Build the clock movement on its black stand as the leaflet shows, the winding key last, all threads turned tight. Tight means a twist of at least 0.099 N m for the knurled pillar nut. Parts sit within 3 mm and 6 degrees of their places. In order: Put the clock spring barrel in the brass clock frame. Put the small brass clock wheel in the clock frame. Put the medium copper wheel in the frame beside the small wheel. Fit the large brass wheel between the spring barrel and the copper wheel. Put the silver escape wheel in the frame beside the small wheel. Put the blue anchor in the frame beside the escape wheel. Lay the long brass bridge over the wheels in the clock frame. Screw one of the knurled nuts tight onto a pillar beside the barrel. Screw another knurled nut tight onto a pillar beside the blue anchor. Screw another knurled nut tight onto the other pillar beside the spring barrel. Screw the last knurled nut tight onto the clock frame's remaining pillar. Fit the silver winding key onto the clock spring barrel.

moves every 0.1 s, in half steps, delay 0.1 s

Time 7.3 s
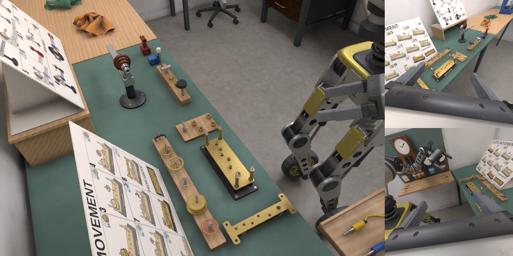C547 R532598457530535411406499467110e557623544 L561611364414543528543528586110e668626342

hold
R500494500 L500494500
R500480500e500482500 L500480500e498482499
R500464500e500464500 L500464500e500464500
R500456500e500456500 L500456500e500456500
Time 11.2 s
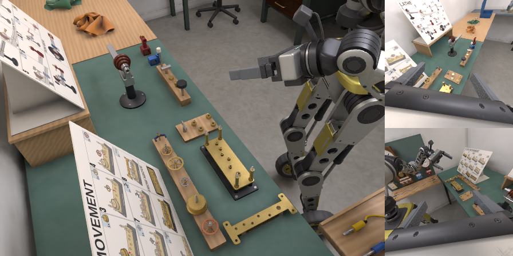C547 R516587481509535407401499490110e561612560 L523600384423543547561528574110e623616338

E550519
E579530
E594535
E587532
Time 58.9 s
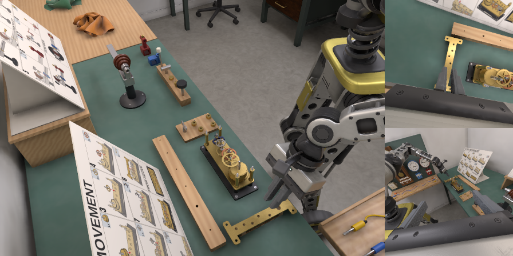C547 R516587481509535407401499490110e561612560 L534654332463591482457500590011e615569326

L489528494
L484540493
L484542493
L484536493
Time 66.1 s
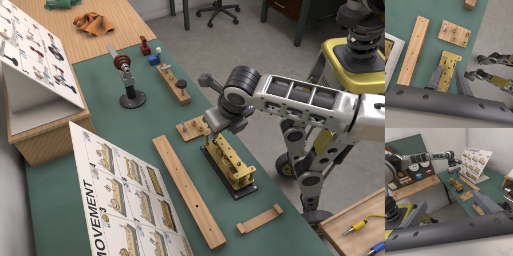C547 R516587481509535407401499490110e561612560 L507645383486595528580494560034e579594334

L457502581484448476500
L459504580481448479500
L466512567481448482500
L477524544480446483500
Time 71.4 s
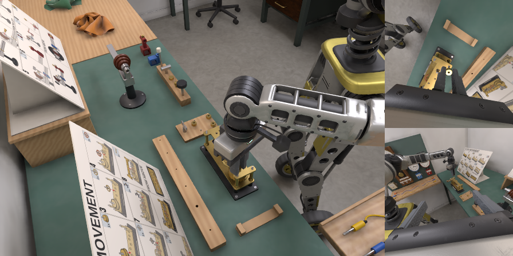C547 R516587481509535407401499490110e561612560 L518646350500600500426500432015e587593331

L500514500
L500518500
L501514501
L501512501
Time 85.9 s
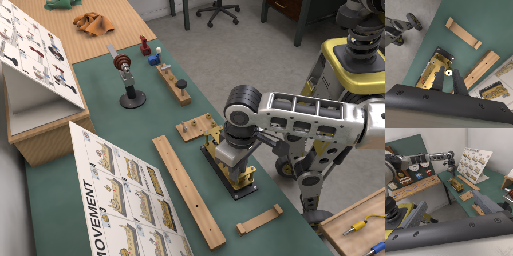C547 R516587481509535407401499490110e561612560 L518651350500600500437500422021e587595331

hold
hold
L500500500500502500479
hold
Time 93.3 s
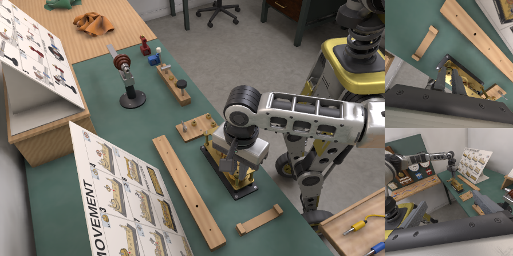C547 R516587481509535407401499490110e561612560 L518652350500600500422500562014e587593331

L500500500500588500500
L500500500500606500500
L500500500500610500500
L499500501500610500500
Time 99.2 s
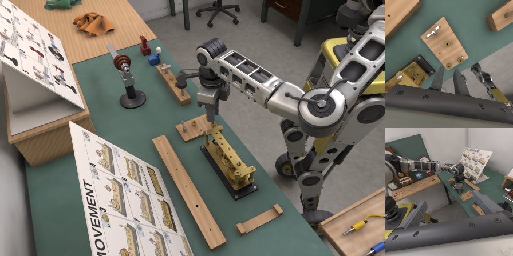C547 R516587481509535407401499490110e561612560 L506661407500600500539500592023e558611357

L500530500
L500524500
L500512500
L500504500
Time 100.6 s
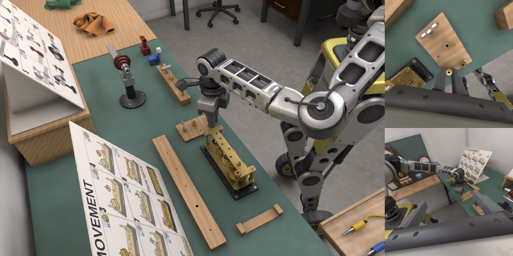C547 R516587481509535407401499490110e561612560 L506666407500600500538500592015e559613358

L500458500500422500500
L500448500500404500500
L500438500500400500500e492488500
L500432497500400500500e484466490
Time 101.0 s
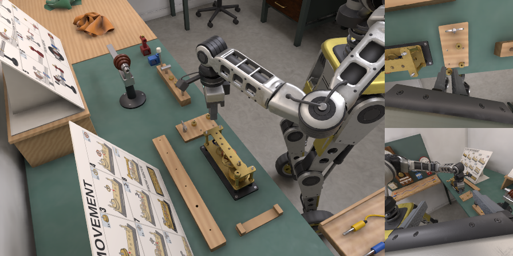C547 R516587481509535407401499490110e561612560 L506657407500600500481500598015e559613358

L501432490499400499500e484444479
L507444470499400499500e500448469
L512458453500400500500e518460459
L515478445500400500500e529478459
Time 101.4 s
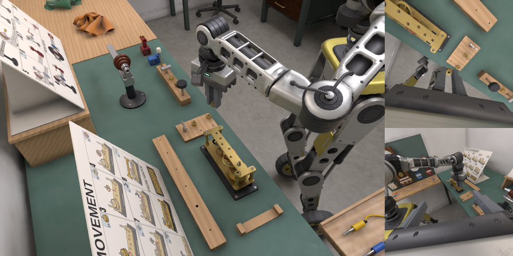C547 R516587481509535407401499490110e561612560 L507642401500600500414500551015e558602351

L513494443500400500500e532490464
L512504453500400500500e531504474
L508506466500404500500e524510484
L504512479499424499500e513508493
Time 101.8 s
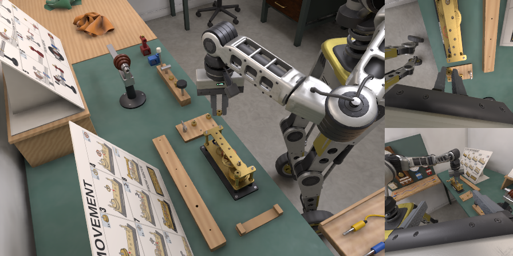C547 R516587481509535407401499490110e561612560 L510642391500600500402500479015e565601345

L501518490499450499500
L500518497500476500500
L500514500
L500508500
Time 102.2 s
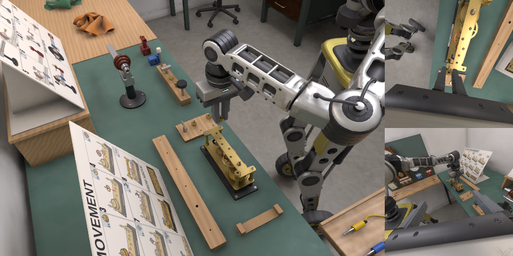C547 R516587481509535407401499490110e561612560 L510646390500600500410500457015e566603345

L500504500500500500500
hold
hold
hold
L500508500
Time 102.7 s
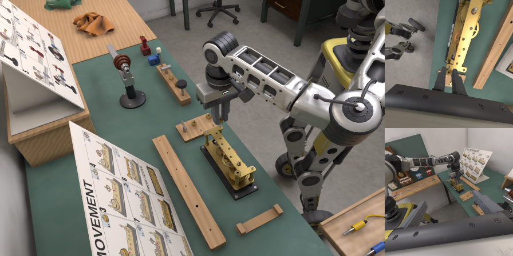C547 R516587481509535407401499490110e561612560 L510646389500600500410500457015e566603345

L500514500
L500516500
L500514500
L500512500
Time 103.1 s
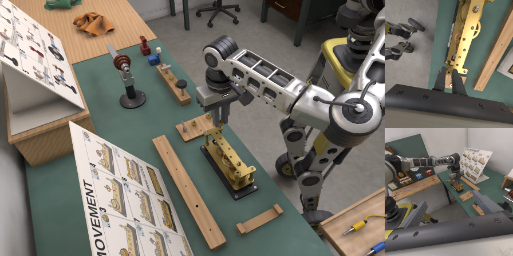C547 R516587481509535407401499490110e561612560 L510649389500600500410500457015e566604345

L500512500500506500500
L500508500500542500500
L500502500500582500500
L500502500500600500500
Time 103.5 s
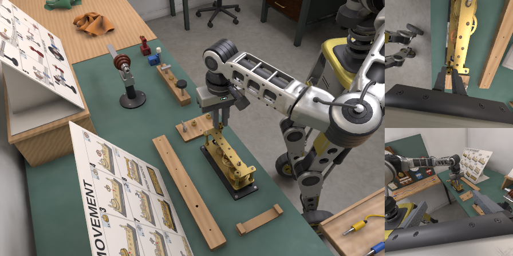C547 R516587481509535407401499490110e561612560 L510651390500600500401500487015e566604345

L500502500500604500500
L500502500500604500500
L500502500500604500500
L500502500500602500500
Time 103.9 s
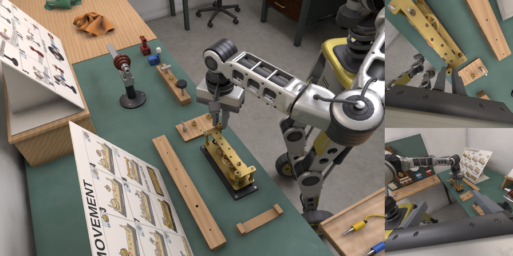C547 R516587481509535407401499490110e561612560 L510651390500600500421500561015e566602344

L500502500500602500500
L500502500500604500500
L500502500500604500500
L500502500500604500500
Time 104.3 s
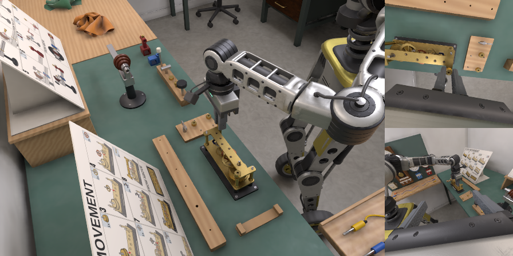C547 R516587481509535407401499490110e561612560 L510651389500600500476500597015e566600344

L500502500500604500500
L500502500501604499500
L500502500501604499500
L500502500500602500500
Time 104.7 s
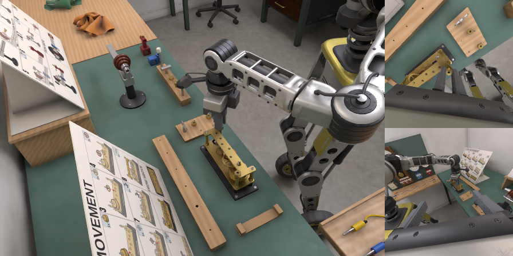C547 R516587481509535407401499490110e561612560 L510651389500600500560500580015e566598343

L500502500500602500500
L500502500500604500500
L500502500500604500500
L500502500500604500500
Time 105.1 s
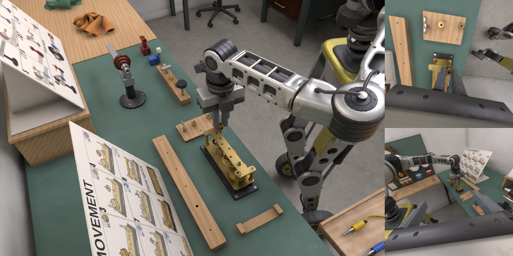C547 R516587481509535407401499490110e561612560 L510651389500600500597500525015e565597343

L500502500500604500500
L500502500500604500500
L500502500500602500500e494484500
L500502500500602500500
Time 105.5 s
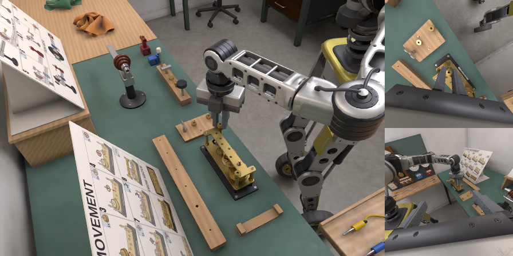C547 R516587481509535407401499490110e561612560 L510651389500600500582500442015e565594342

L500502500500604500500
L500502500500604500500
L500502500500604500500
L500502500499604499500
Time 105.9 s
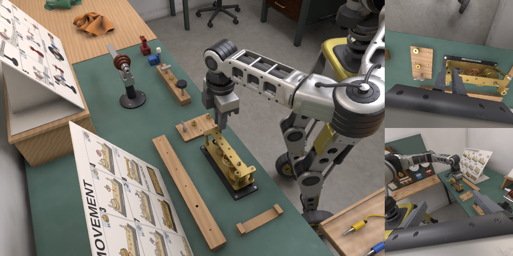C547 R516587481509535407401499490110e561612560 L510651389499600500527500404015e565593342

L500502500499596499500
L500502500500560500500
L500502500500522500500
hold
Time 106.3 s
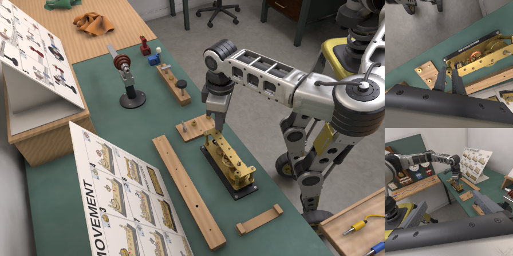C547 R516587481509535407401499490110e561612560 L510651389500600500471500404015e565592342

hold
L500502500500498500510
L500502500500498500506
hold
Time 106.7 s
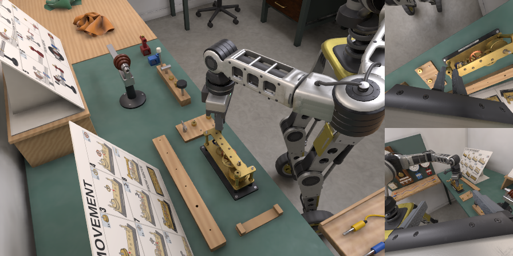C547 R516587481509535407401499490110e561612560 L510651389500600500471500404023e565592342

hold
L500498500500492500500
L500500500500456500500
L500500500500418500500
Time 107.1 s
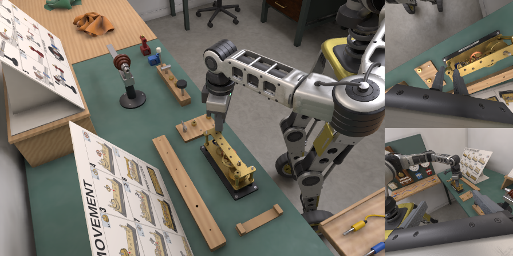C547 R516587481509535407401499490110e561612560 L510651389500600500478500403021e565592342

L500500500500400500500
L500500500500396500500
L500500500500396500500
L500500500500396500500
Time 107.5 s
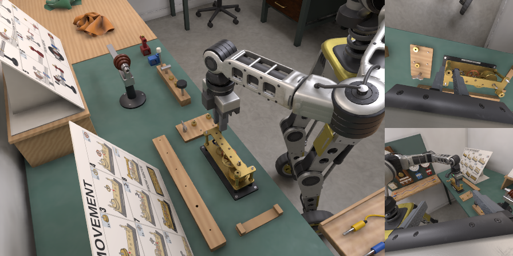C547 R516587481509535407401499490110e561612560 L510651389500600500558500418021e565594342

L500500500500396500500
L500500500500396500500
L500500500500396500500
L500502500500394500500
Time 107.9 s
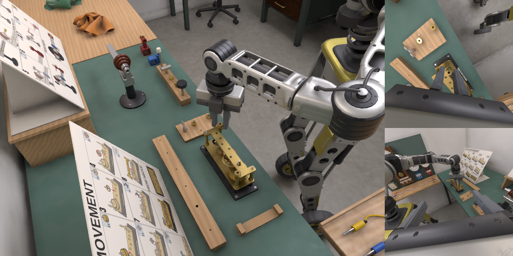C547 R516587481509535407401499490110e561612560 L510651389500600500599500483021e565596343

L499500501499394501500
L500500500499396501500
L500500500500396500500
L500500500500396500500e500500500
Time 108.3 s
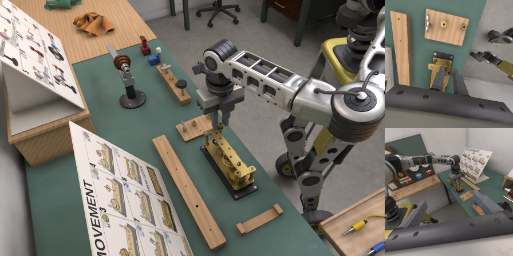C547 R516587481509535407401499490110e561612560 L510651389500600500581500558021e566598343

L500500500500396500500
L500500500500396500500
L500500500500396500500
L500500500499396501500
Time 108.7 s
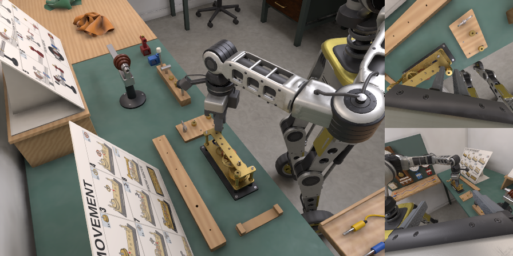C547 R516587481509535407401499490110e561612560 L510651389500600500517500599021e566599343

L500502500500396500500
L500500500500396500500
L500500500499396499500
L500500500500396500500
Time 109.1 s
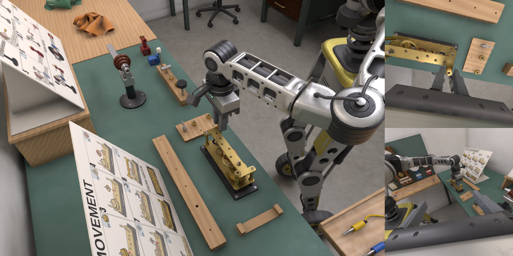C547 R516587481509535407401499490110e561612560 L510651390500600500442500582021e566601344

L500502500500396500500
L500500500500396500500
L500500500500396500500
L500500500500396500500
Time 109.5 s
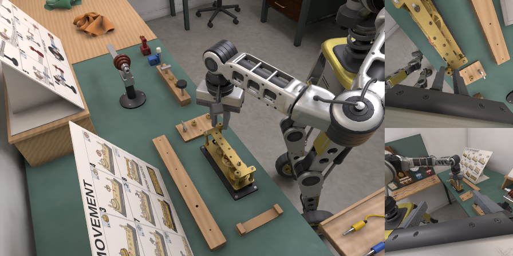C547 R516587481509535407401499490110e561612560 L510651389500600500401500517021e567603344

L500500500499394499500
L500500500499402499500
L500500500499440501500
L500500500500478500500
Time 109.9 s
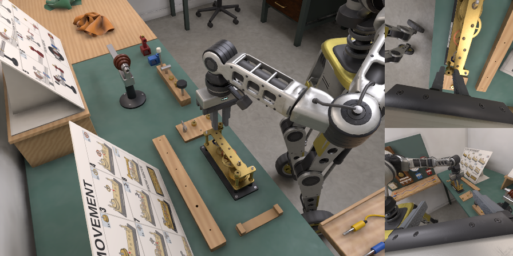C547 R516587481509535407401499490110e561612560 L510651389500600500411500454021e567605345

hold
hold
L500500500500502500479
hold
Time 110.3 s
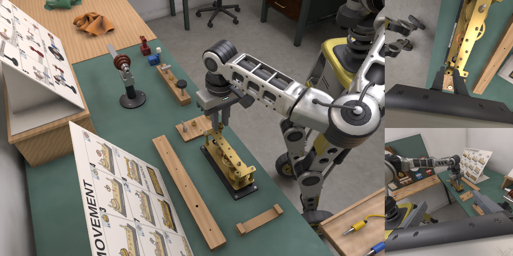C547 R516587481509535407401499490110e561612560 L510651389500600500412500452021e567605345

hold
hold
L500500500500506500500
L500500500500544500500
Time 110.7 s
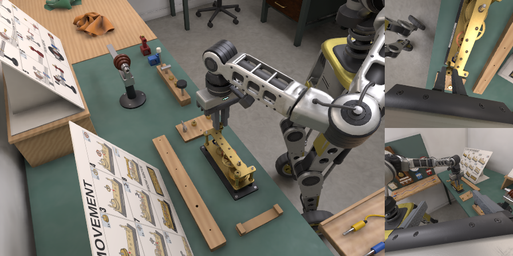C547 R516587481509535407401499490110e561612560 L510651389500600500411500454015e567605345

L500500500500584500500
L500500500500600500500
L500500500500602500500
L500500500500604500500
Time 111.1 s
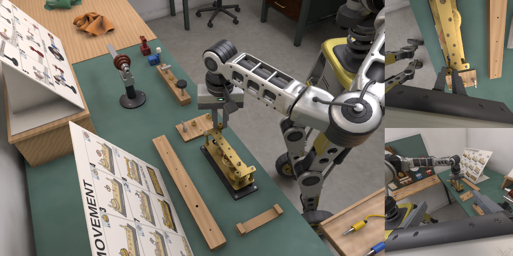C547 R516587481509535407401499490110e561612560 L510651389500600500402500521015e566603345

L500500500500606500500
L500500500500604500500
L500500500501604499500
L500500500501604499500
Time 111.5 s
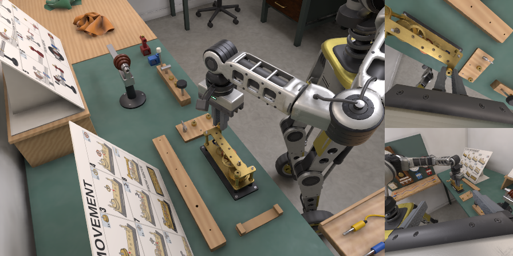C547 R516587481509535407401499490110e561612560 L510651389500600500446500584015e566601344

L500500500500604500500
L500500500500604500500
L500500500500604500500
L500500500500604500500
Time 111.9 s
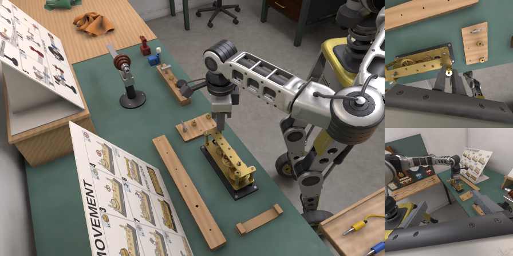C547 R516587481509535407401499490110e561612560 L510651389500600500511500599015e566600344

L500500500501606499500
L500500500501606499500e499486496
L500500500500604500500
L500500500500604500500
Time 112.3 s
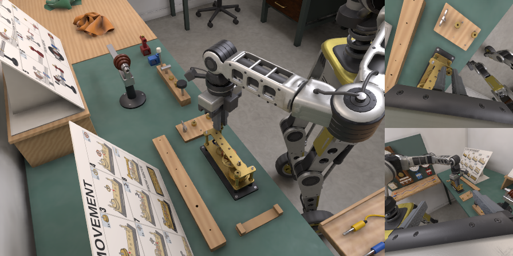C547 R516587481509535407401499490110e561612560 L510651389500600500584500554015e565597343

L500500500500604500500
L500500500501604499500
L500500500501604499500
L500500500500604500500
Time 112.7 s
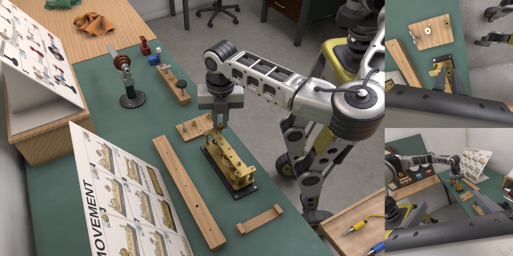C547 R516587481509535407401499490110e561612560 L510651389500600500598500479015e565596343

L500500500500604500500
L500500500500606500500
L500500500500606500500
L500500500500604500500
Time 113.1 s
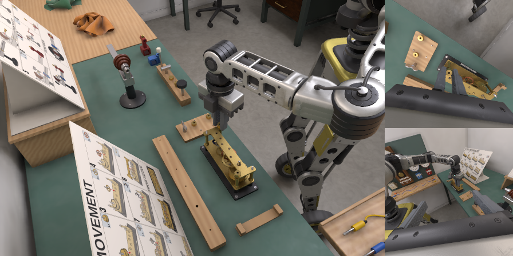C547 R516587481509535407401499490110e561612560 L510651389500600500562500421015e565595342

L500500500501604499500
L500500500501604499500
L500500500500596500500
L500500500500560500500
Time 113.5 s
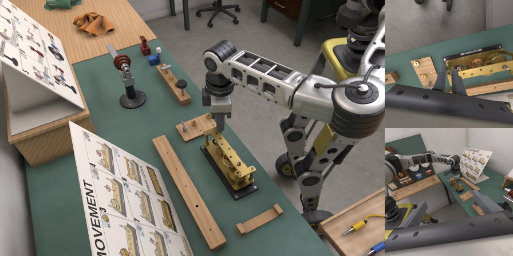C547 R516587481509535407401499490110e561612560 L510651389500600500489500401015e565593342

L500500500500522500500
hold
hold
L500500500500500500510
L500500500500500500506
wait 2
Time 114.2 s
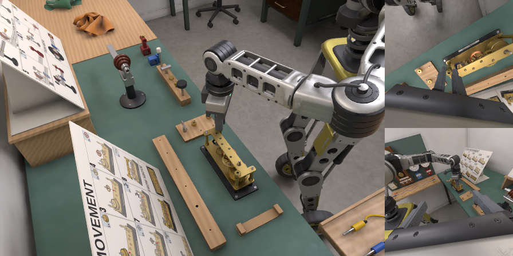C547 R516587481509535407401499490110e561612560 L510651389500600500471500404015e565593342

hold
hold
L500500500500492500500
L500500500500456500500
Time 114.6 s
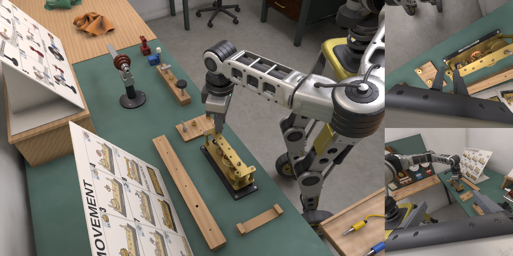C547 R516587481509535407401499490110e561612560 L510651389500600500474500404021e565593342

L500500500500418500500
L500500500500400500500e500498500
L500500500500396500500
L500500500500396500500
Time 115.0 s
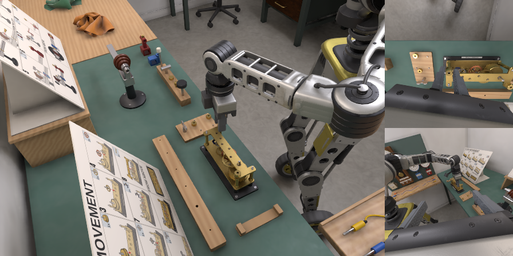C547 R516587481509535407401499490110e561612560 L510651389500600500541500409021e565593342

L500502500500396500500
L500500500500396500500
L500500500500396500500
L500500500499396501500
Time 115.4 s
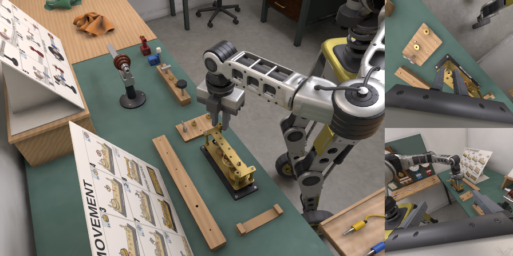C547 R516587481509535407401499490110e561612560 L510651389500600500589500455021e565595342

L500500500499396499500
L500500500500396500500
L500500500500396500500
L500500500500396500500
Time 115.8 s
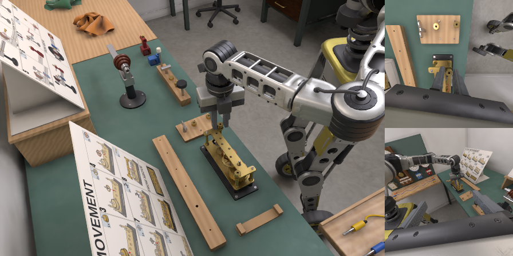C547 R516587481509535407401499490110e561612560 L510651389500600500591500540021e565597343

L500500500500394500500
L500500500499394501500
L500500500499396501500
L501500501500396500500
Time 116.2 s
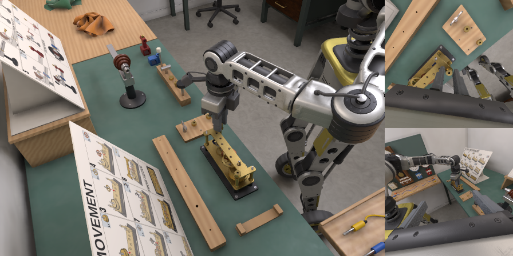C547 R516587481509535407401499490110e561612560 L510651389500600500536500593021e566599343

L500500500500396500500
L500500500500396500500e499502501
L500500500500396500500
L500500500500396500500
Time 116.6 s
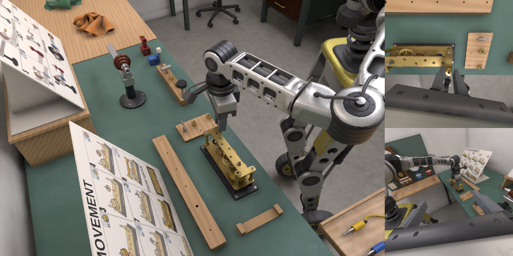C547 R516587481509535407401499490110e561612560 L510651389500600500459500591021e566600343

L500500500500396500500
L500500500500396500500
L500500500500396500500
L500500500500396500500
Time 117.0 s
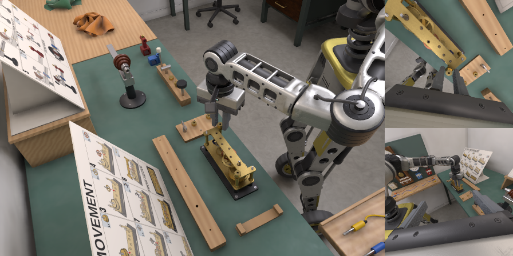C547 R516587481509535407401499490110e561612560 L510651389500600500407500536021e566602344

L500500500500396500500
L500500500499396499500
L500500500499402499500
L500502500500438500500
